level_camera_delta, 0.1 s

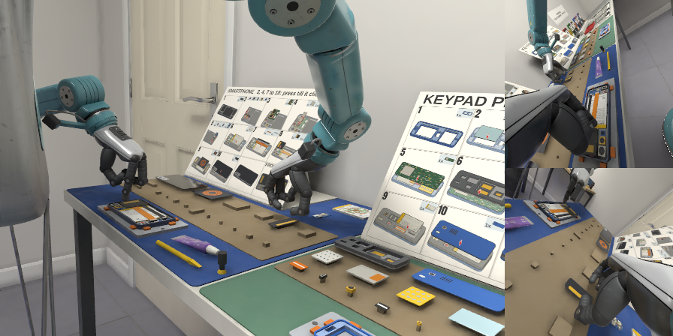R 73 229 736, -1 100 2, -63 -2 78, 16, tips 17 25 107, 17 68 108, 6 44 74. L -245 212 771, 0 100 0, -96 0 27, 0, tips 21 -44 81, 17 -48 124, 6 -44 74. Base. Camera 252, 1 19 98, 100 -4 0

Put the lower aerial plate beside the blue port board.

R499514500500500500499t500500500i500499499m500500500 L500500500t500500500i500500500m500500500 B500500500
